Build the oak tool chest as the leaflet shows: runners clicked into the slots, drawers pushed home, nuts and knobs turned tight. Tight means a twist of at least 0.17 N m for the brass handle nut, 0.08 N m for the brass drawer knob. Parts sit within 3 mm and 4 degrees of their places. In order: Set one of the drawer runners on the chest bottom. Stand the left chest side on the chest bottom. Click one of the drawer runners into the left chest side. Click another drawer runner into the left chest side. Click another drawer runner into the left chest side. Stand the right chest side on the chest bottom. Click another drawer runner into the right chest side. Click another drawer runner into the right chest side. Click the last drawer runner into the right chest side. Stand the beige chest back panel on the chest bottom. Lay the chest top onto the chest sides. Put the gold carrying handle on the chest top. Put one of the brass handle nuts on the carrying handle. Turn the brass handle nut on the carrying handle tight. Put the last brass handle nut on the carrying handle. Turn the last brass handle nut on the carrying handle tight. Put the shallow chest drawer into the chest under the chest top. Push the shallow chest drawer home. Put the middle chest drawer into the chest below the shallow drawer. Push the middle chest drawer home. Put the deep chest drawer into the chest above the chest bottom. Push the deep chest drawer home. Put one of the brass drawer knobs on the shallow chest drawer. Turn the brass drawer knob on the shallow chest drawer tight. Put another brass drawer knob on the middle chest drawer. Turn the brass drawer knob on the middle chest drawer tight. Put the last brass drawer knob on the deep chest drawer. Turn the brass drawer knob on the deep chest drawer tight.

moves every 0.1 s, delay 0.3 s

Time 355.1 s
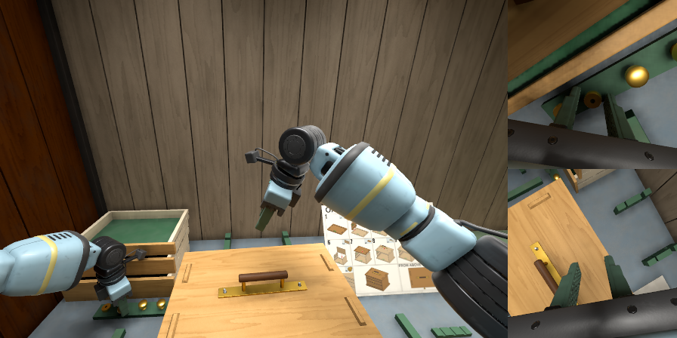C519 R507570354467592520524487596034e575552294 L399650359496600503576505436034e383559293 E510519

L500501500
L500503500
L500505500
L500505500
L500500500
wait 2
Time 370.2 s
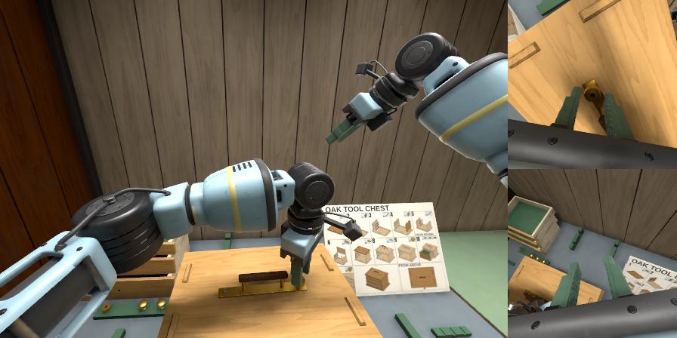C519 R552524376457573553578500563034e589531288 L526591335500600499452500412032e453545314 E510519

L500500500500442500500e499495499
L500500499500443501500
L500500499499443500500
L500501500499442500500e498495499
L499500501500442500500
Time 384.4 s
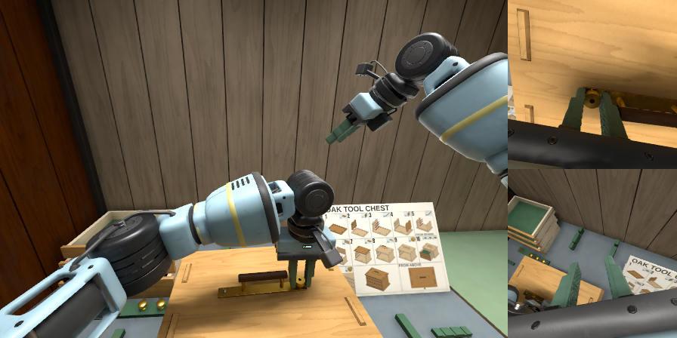C519 R552524376457573553578500563034e589531288 L526595335499600499400499502021e455556314 E510519

L501499501500533500500
L501499501500518500500
hold
hold
L501499501501500499511
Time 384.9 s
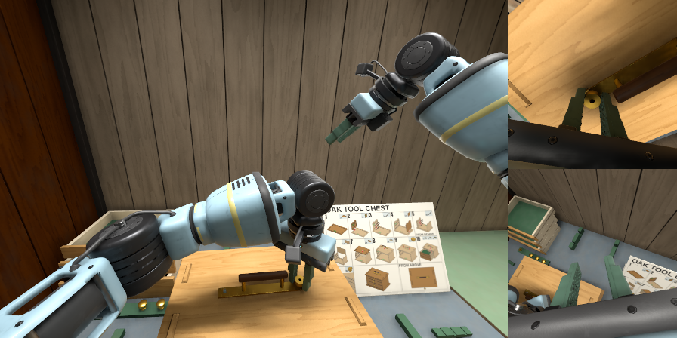C519 R552524376457573553578500563034e589531288 L526595335499600499425499566021e455556314 E510519

hold
hold
hold
hold
L500500499
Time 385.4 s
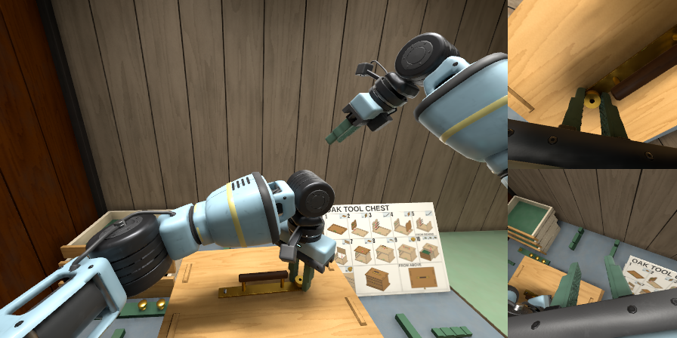C519 R552524376457573553578500563034e589531288 L526595335499600500429499570021e454556314 E510519

L500500499500498500500
L500495500500480500500
L500489501500458499500
L500490500500446499500e499495501
L500495500500443500500e500497500
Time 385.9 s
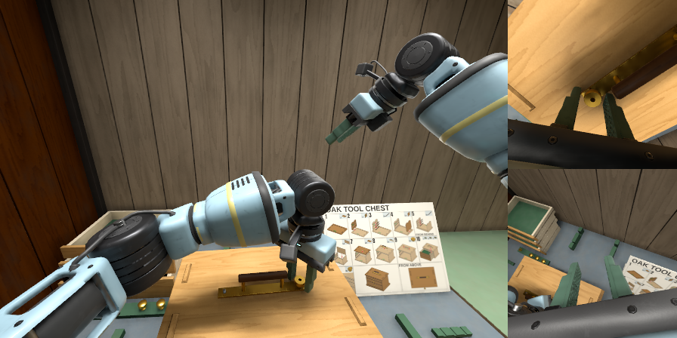C519 R552524376457573553578500563034e589531287 L526594335499600500428499569032e454556314 E510519

L500499500500442500500e501500500
L500499500500442500500
L500501500499442500500
L500500500499443500500
L500500500499443500500e501501500
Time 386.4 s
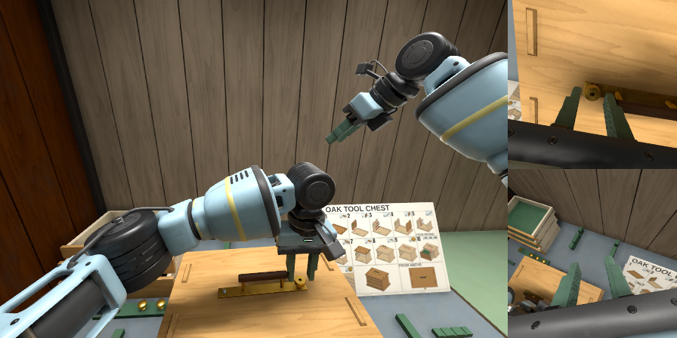C519 R552524376457573553578500563034e589531287 L526590335500600501402500482032e455554314 E510519

L500500500500443500500
L500500500500443500500
L500500500499442500500
L500500500499442500500e501501500
L500500500499442500500
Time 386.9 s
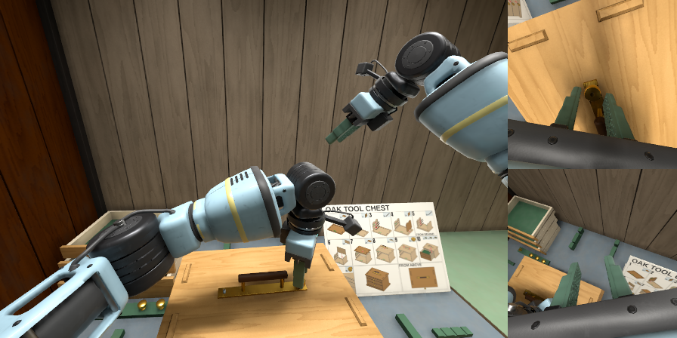C519 R552524376457573553578500563034e589531287 L526591335500600500470500405032e455556314 E510519

L500500500500443500500
L500500500499443500500
L500500500499442500500e501502500
L500500501499442500500
L500500501500442500500
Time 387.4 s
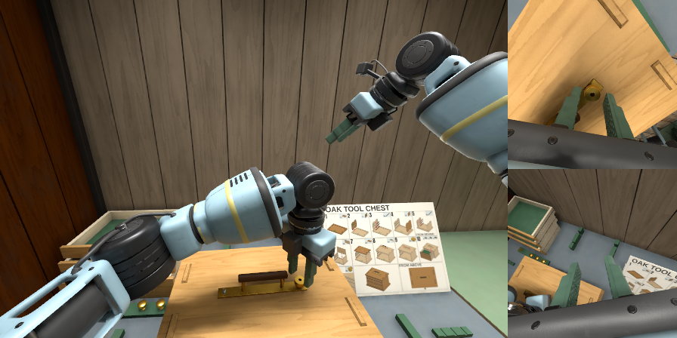C519 R552524376457573553578500563034e589531287 L526591335500600500570500429032e456558314 E510519

L500500500500443500500
L500500500499443500500e501503499
L500501500499443500500
L500505500499442500500
L500512500499443500500
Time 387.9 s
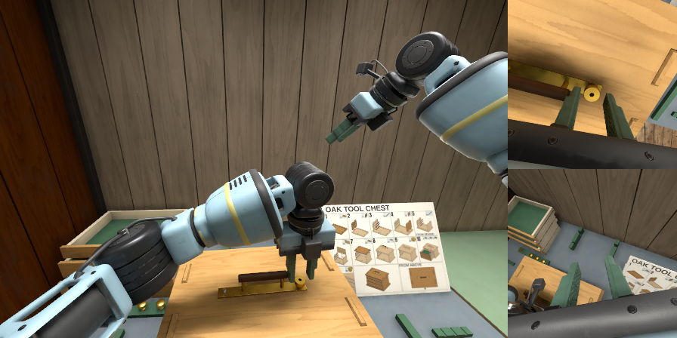C519 R552524376457573553578500563034e589531287 L526591335501600499596500529032e456560313 E510519

L500510500500462500500e499507500
L500503500500485500500
L500500500
hold
hold
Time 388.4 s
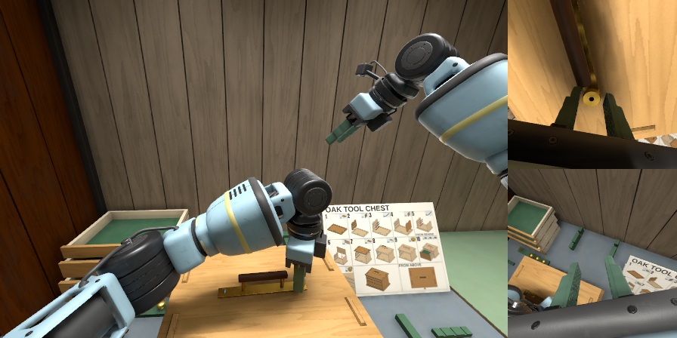C519 R552524376457573553578500563034e589531287 L526594335501600499530500595032e456564313 E510519

L499501500501501501500
L499501500501501501467
L499501499
hold
hold
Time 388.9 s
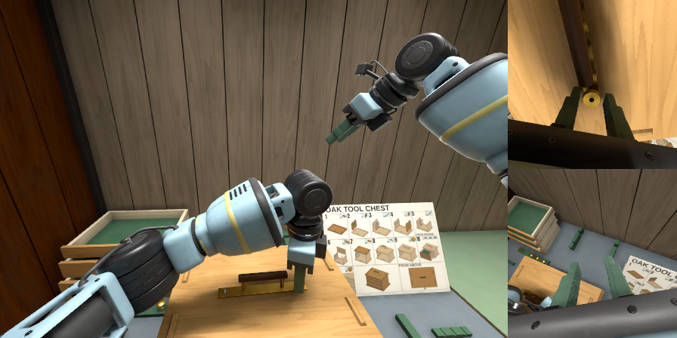C519 R552524376457573553578500563034e589531287 L526595335500600500528500596032e456564313 E510519

L500501500500501500500
L500501500500514500500
L500501500500529500500
L500500500500537500500
L500500500500539500500
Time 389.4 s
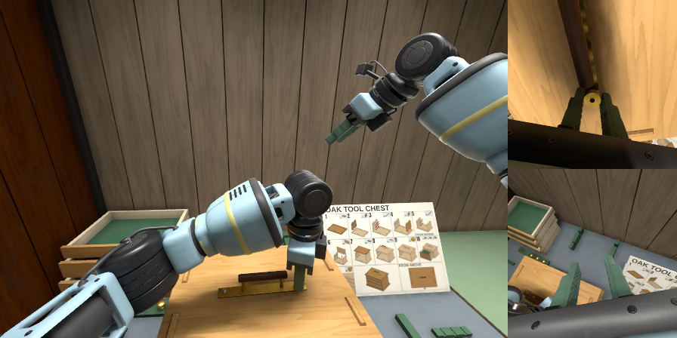C519 R552524376457573553578500563034e589531288 L526595335500600500531500595023e456564313 E510519

L499500500501540500500
L499500500501540500500
L500500500501539500500
L500500500500539500500
L500500500500539500500
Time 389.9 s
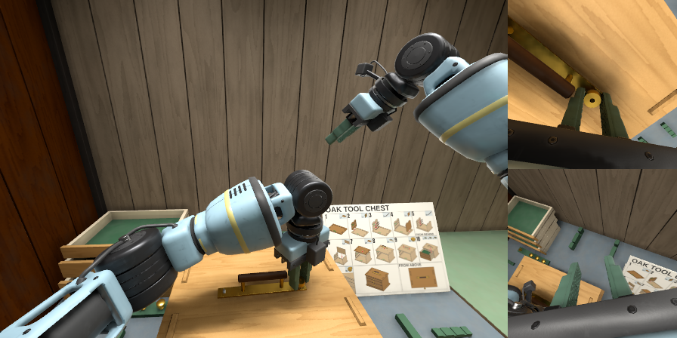C519 R552524376457573553578500563034e589531287 L526595335500600500585500552023e456563314 E510519

L500500500500539500500
L500500500501539500500
L500500500501539500500
L500500500500539500500
L499500500500539500500
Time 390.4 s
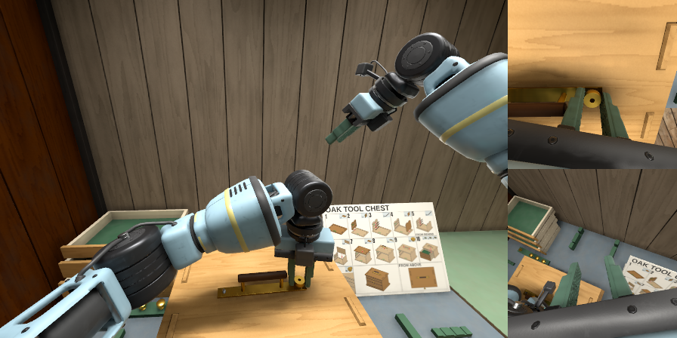C519 R552524376457573553578500563034e589531288 L526595335500600500598500481023e455562314 E510519

L499500500500539500500
L500500500500539500500
L500500500501540500500
L500500500501539500500
L500500500500539500500
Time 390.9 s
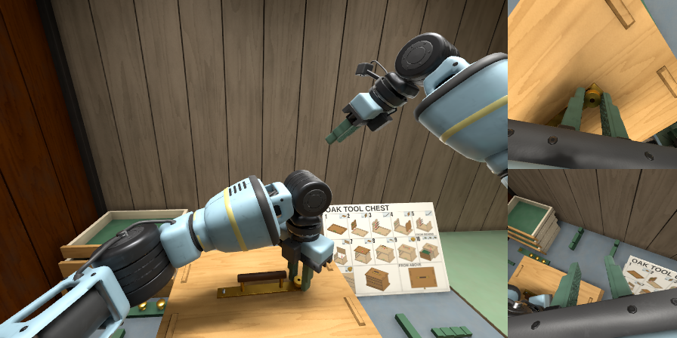C519 R552524376457573553578500563034e589531288 L526595335500600500560499420023e455561314 E510519

L500500500500539500500
L500500500500539500500
L500500500500539500500
L499500500501539500500
L499500500501539499500
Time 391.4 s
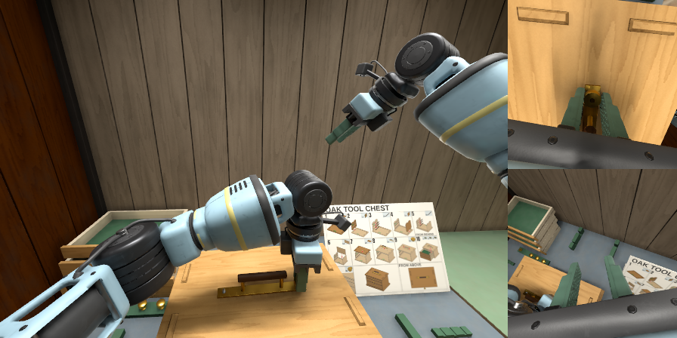C519 R552524376457573553578500563034e589531288 L526595335500600499490499401023e455560314 E510519

L500500500500539500500
L500500500500539500500
L500500500501539500500
L499500500501540500500
L499500500500540500500
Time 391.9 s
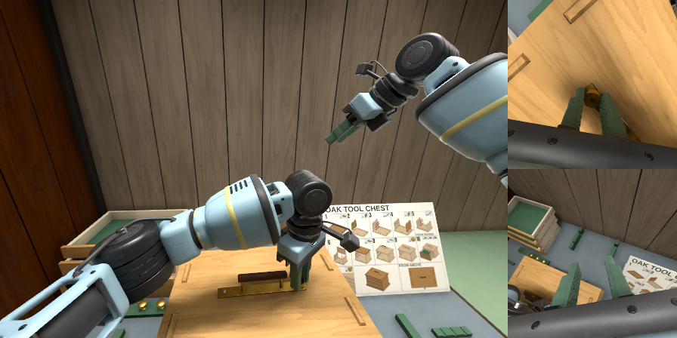C519 R552524376457573553578500563034e589531288 L526595335500600499426499433023e455559314 E510519

L500500500500539500500
L500500501500539500500
L500500501500539500500
L500500500501539499500
L500500500501539499500
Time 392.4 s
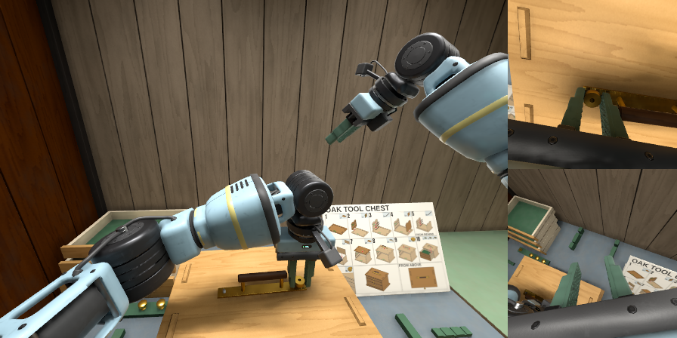C519 R552524376457573553578500563034e589531288 L526595335499600499400499501023e455559314 E510519

L499500500500539500500
L500500500500527500500
L500500500500511500500
hold
hold
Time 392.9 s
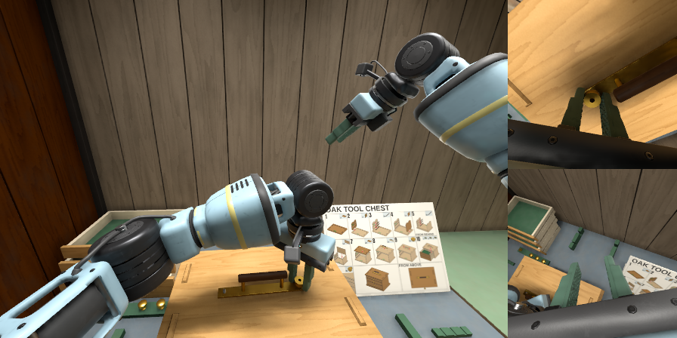C519 R552524376457573553578500563034e589531287 L526595335499600499425500567023e455558314 E510519

L500500500500500500510
hold
hold
hold
L500498500500493500500
L500492500500471500500
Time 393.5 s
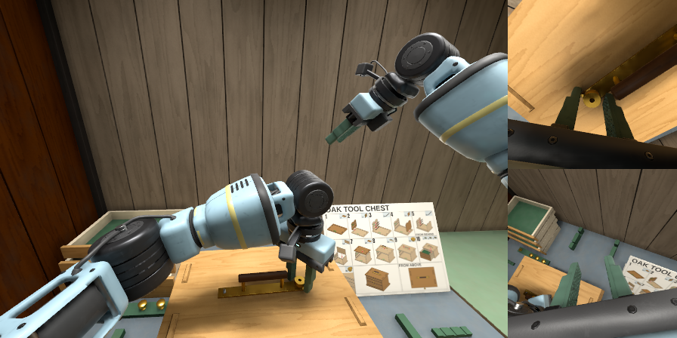C519 R552524376457573553578500563034e589531287 L526595335499600499429500570033e455558314 E510519

L500488500500452500500
L500492500500444500500e500497500
L500498500500443500500e500499501
L500500501500442500500
L500500501500442500500
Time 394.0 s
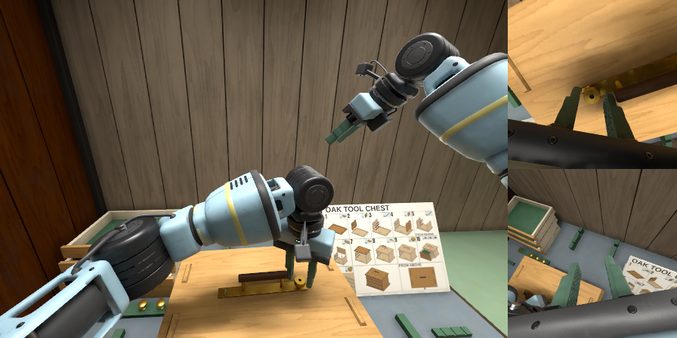C519 R552524376457573553578500563034e589531287 L526592335500600500407500537033e455558314 E510519

L500500500499443500500
L500500499499443500500
L500500500499442500500e501502499
L500500500500442500500
L500500501500442500500
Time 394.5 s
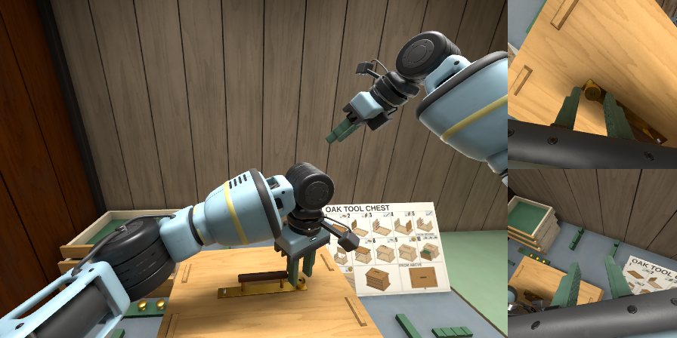C519 R552524376457573553578500563034e589531287 L526591335500600500423500436033e455559314 E510519

L500501500499443500500
L500500500499442500500
L500500500499442500500e501502500
L500500500499442500500
L500499501500443500500
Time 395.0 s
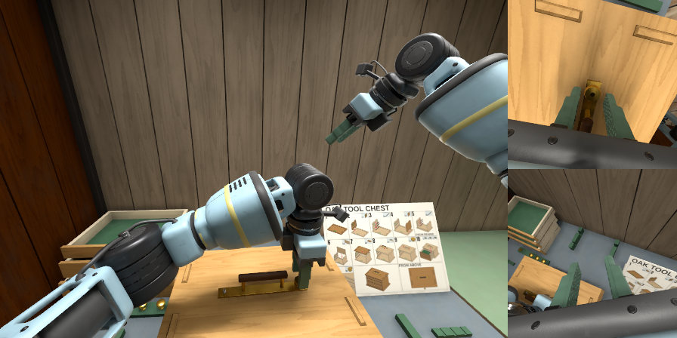C519 R552524376457573553578500563034e589531288 L526591335500600500521500402033e456561314 E510519

L500500500499443500500
L500500500499443500500
L500500500499443500500
L500500500500442500500e502505499
L500500501500442500500
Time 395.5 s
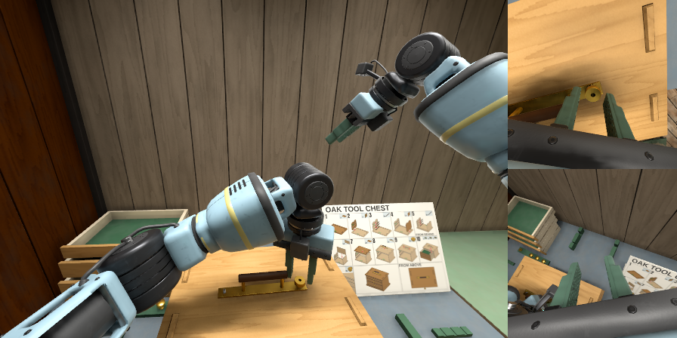C519 R552524376457573553578500563034e589531287 L526591335500600500596500473033e457564313 E510519

L500502501499443500500
L500508500499443500500e501510499
L500512500500450500500e499509499
L500508500500471500500
hold
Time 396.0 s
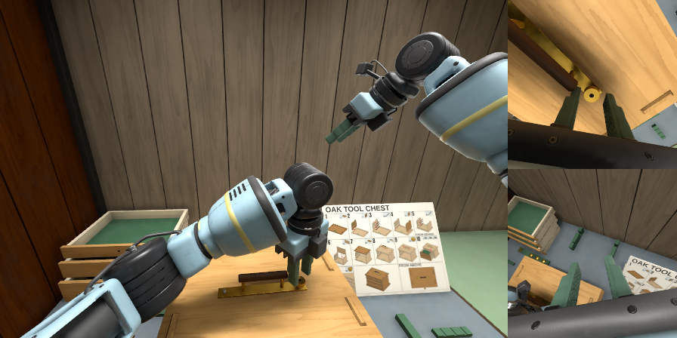C519 R552524376457573553578500563034e589531287 L526591335500600500569500573033e459568312 E510519

L500501499500499500500
hold
hold
L500499501500500500467
hold
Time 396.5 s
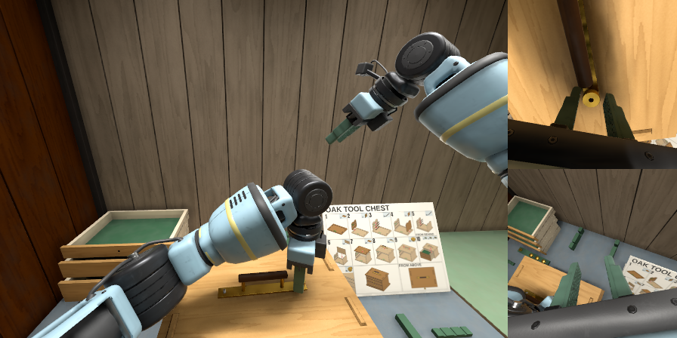C519 R552524376457573553578500563034e589531287 L526595335500600500528500596033e459570312 E510519

hold
L500500501
L500500501500505500500
L500500501500520500500
L500500500501533500500
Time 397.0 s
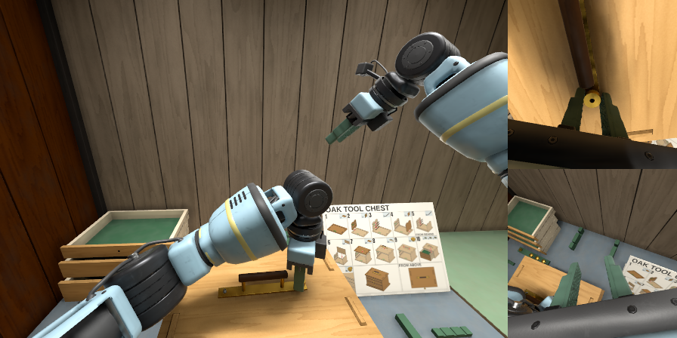C519 R552524376457573553578500563034e589531288 L526595335500600500528500596023e459570312 E510519

L500500500501538500500
L500500500501539500500
L500500500500539500500
L500500500500539500500
L500500500500539500500
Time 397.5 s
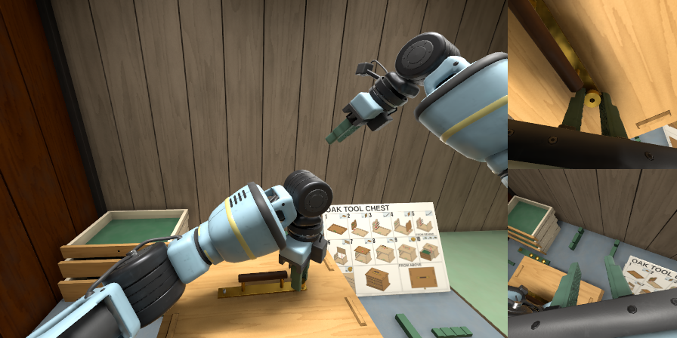C519 R552524376457573553578500563034e589531287 L526595335500600500565500576022e458569312 E510519

L500500500501540500500
L499500500501539500500
L499500500500539500500
L500500500500534500500
L500500500500524500500
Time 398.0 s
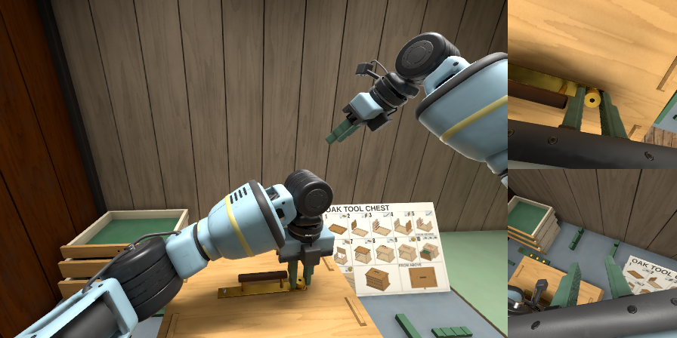C519 R552524376457573553578500563034e589531287 L526595335500600500599500512021e458567313 E510519

L500500500500516500500
L500500500500514500500
L500500500501513500500
L500500500501513500500
L499500500500513500500
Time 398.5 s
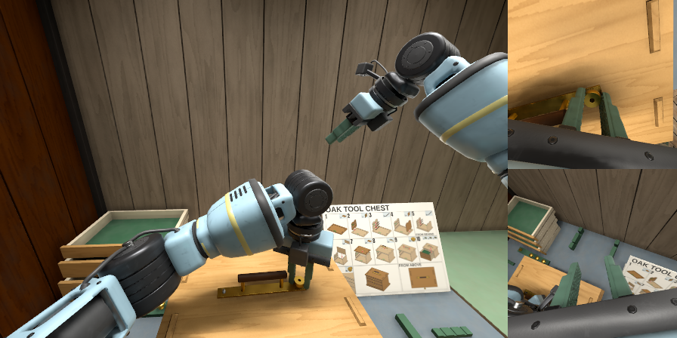C519 R552524376457573553578500563034e589531287 L526595335500600499591500459021e457565313 E510519

L499500500500513500500
L500500500500518500500
L500500500500528500500
L500500500500536500500
L500500500501539500500
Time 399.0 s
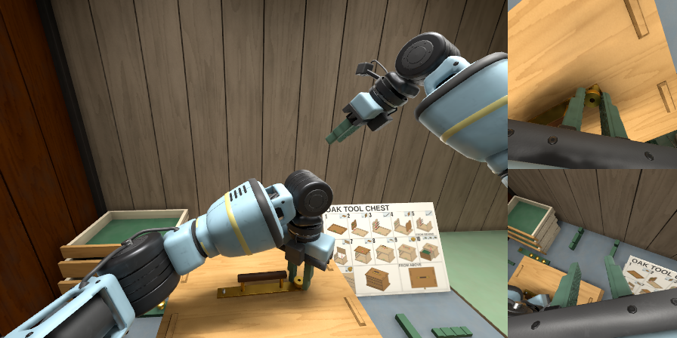C519 R552524376457573553578500563034e589531287 L526595335500600500578500438021e457565313 E510519

L500500500501539500500
L499500500501539500500
L499500500501539500500
L500500500501539500500
L500500501501539500500
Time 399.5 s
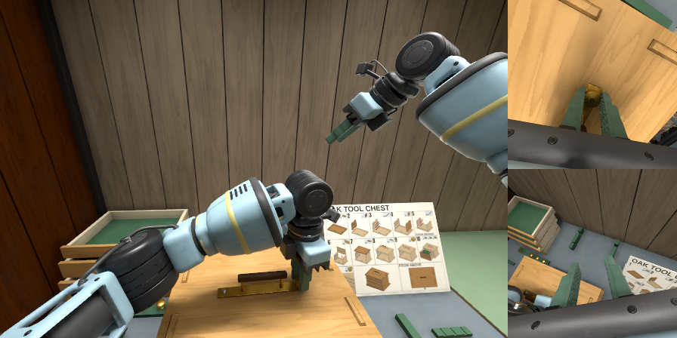C519 R552524376457573553578500563034e589531287 L526595335500600500526500403021e456563313 E510519

L500500501501539500500
L499500501501539500500
L499500501501539500500
L500500501500539500500
L500500501500539500500
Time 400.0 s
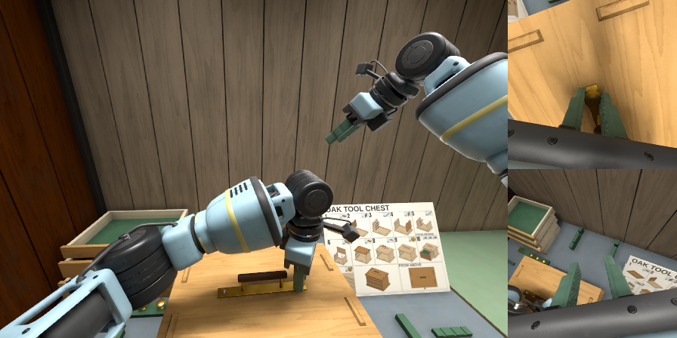C519 R552524376457573553578500563034e589531288 L526595335500600499454500411021e456562314 E510519

L500499501501539500500
L500499500501539500500
L500499500501539499500
L500499500501539499500
L500499500500539500500
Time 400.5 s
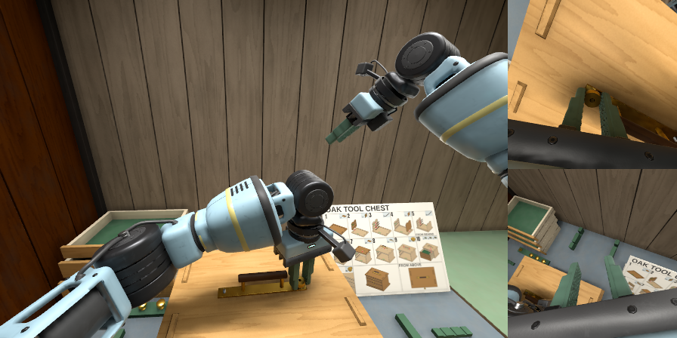C519 R552524376457573553578500563034e589531287 L526595335500600499406499466021e456561314 E510519

L500499500500539500500
L500499500500540500500
L500499500501539500500
L500499500501526500500
L500499500500510500500
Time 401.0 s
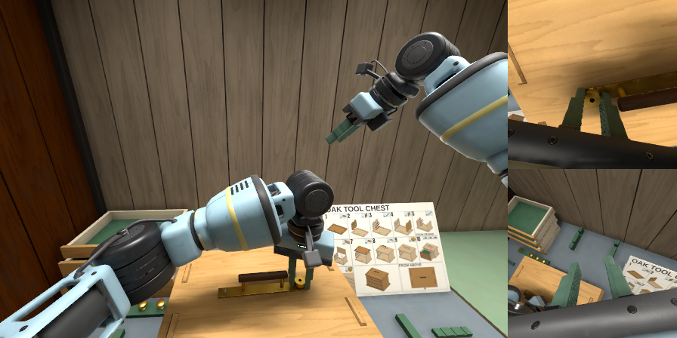C519 R552524376457573553578500563034e589531287 L526595335499600499408500538021e455560314 E510519

hold
hold
L500499500500500500511
hold
hold
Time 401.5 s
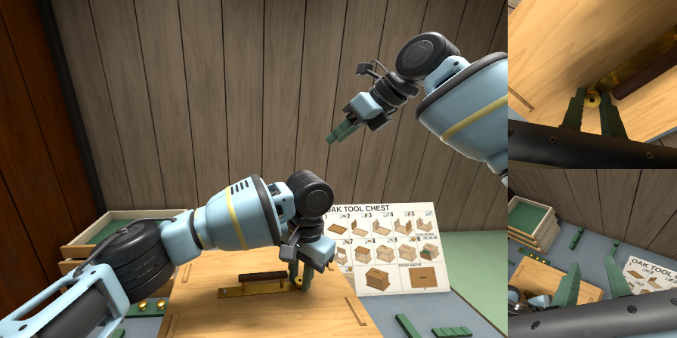C519 R552524376457573553578500563034e589531287 L526595335499600500429500570021e455559314 E510519

hold
L500498500500491500500e498491501
L501492500500470499500e495476501
L500489500500452499500e495477501
L499493500500445500500e498490500
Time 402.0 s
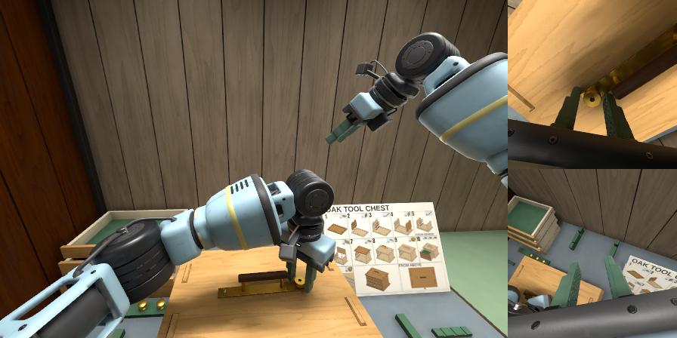C519 R552524376457573553578500563034e589531287 L526594335499600500428500569032e455559314 E510519

L499499499499443500500
L501499500499444500500
L500500500499444500500e500499500
L500501500500444500500
L500500500500444500500
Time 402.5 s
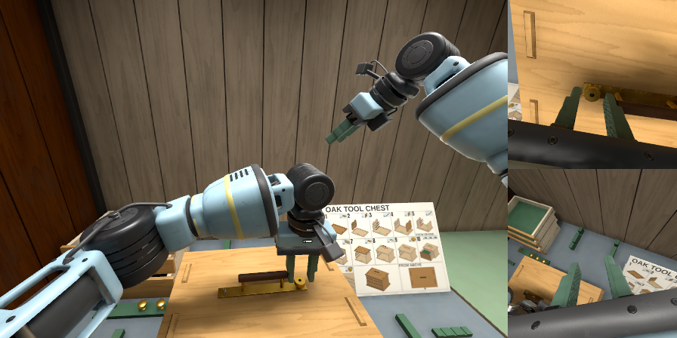C519 R552524376457573553578500563034e589531287 L526591335500600500401500484032e454552314 E510519

L500500499499444500500
L500500500499444500500e501499500
L500500500499444501500
L500500500500444501500
L500501500500444500500
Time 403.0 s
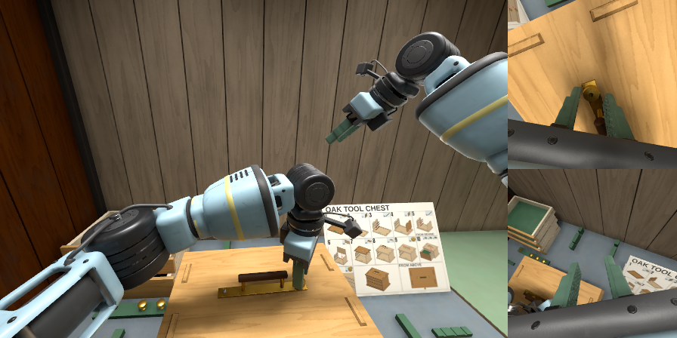C519 R552524376457573553578500563034e589531287 L526591334500600500465500406032e454553314 E510519

L500500500500444500500e499500500
L500500500499444500500
L500499500499444500500
L500500500500444500500
L500500500500444500500e499498500
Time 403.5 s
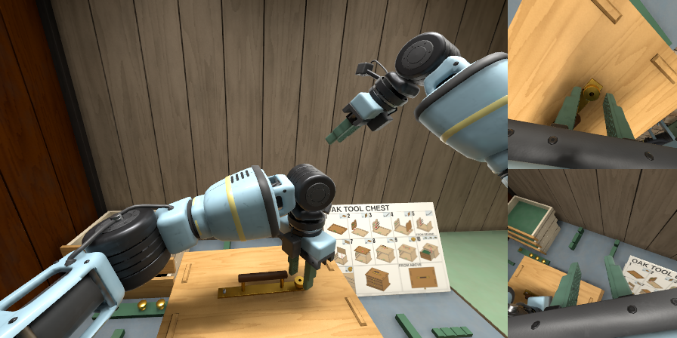C519 R552524376457573553578500563034e589531287 L526591334499600500564500423032e454553314 E510519

L500501499499444500500e497489500
L500502500500443500500
L500509500500444500500e497500501
L500512500499453500500e498504501
L500509499499475500500
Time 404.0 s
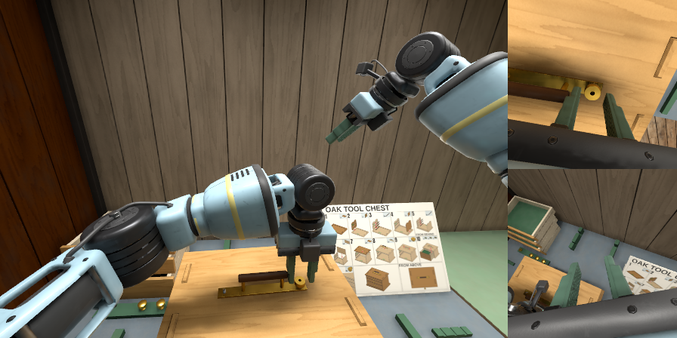C519 R552524376457573553578500563034e589531287 L526591334500600499598500518032e454552314 E510519

L500503500500493500500
hold
hold
hold
L500500502500500499500
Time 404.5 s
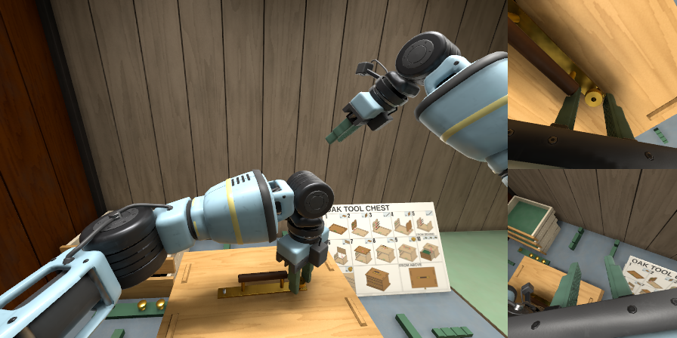C519 R552524376457573553578500563034e589531287 L526595334500600499575501566032e453552314 E510519

L500500503501500499467
hold
hold
hold
L500500501500506500500
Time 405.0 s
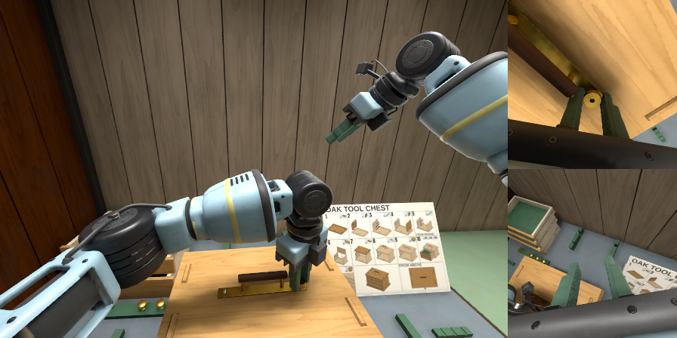C519 R552524376457573553578500563034e589531287 L526595335501600500575499566022e453552314 E510519

L500500500500521500500
L500500500500534500500
L500500500500539500500
L500499500500539500500
L500499500501539500500
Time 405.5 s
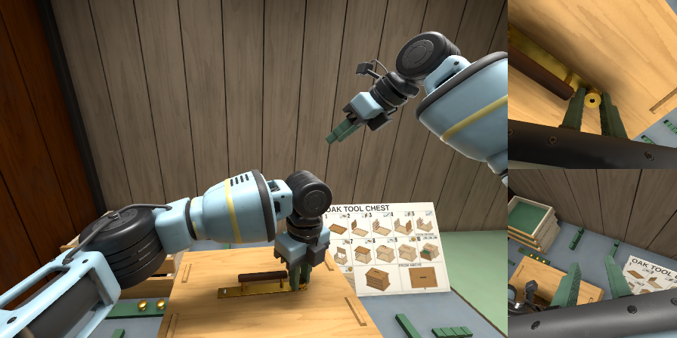C519 R552524376457573553578500563034e589531287 L526595335501600500587500549021e453553314 E510519

L499499500501539500500
L499499500500540500500
L500500500500492500500
hold
hold
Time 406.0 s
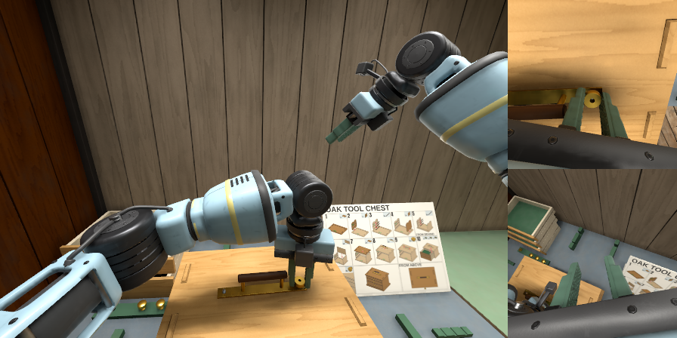C519 R552524376457573553578500563034e589531287 L526595335500600500598500478022e453553314 E510519

hold
hold
L500500500500505500500
L500500500500510500500
L500500500500508500500
L500500500500504500500
